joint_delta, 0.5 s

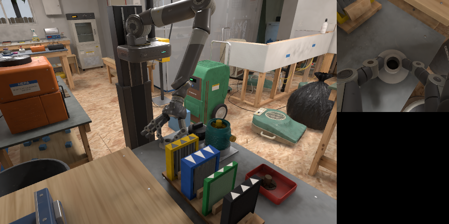R joints -31 71 -31 119 52 -26 130, 555 -172 27, 39 -61 -70, -82 -57 4, 32, tips 0 -28 175, 30 112 167, 0 27 177, -30 112 167. Torso joints 908. Camera 1155 -592 536, -73 52 -45, 59 80 -4

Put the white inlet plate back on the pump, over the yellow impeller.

R498471492521481503495485t500507497i500485509m500488496r500485509
